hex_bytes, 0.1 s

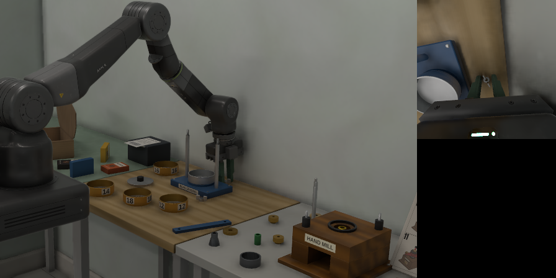R 70 644 1985, 7 100 5, 80 -9 60, 23. Base. Camera 658, 1 25 97, 100 -3 0

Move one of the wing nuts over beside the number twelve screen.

800800800800800800FFF800800800
